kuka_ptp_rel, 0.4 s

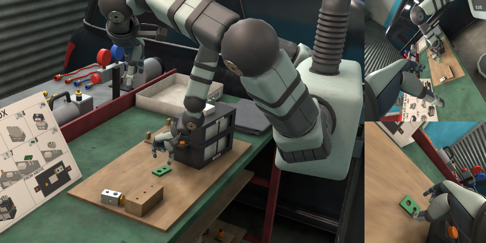R joints 114 -9 0 110 18 30 35, 509 -225 64, 4 -1 -100, 93 -37 4, 32, tips 13 9 104, 13 69 106, 5 37 62, -8 34 55. L joints 160 41 41 91 41 -68 -95, 444 201 492, 0 -1 -100, -17 98 -1, 81, tips 13 10 103, 18 -89 104, 3 -89 105, -11 -90 102. Torso joints 796. Camera 63 1171 859, 24 -88 -41, -96 -29 6

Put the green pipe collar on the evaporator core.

R: PTP_REL {A1 -1.97, A2 -0.36, A3 0.32, A4 -1.93, A5 1.10, A6 -0.53, A7 1.11}
R: GRIP(31.7)
L: PTP_REL {A1 -0.08, A2 -0.07, A3 0.02, A4 -0.09, A5 -0.03, A6 -0.02, A7 0.01}
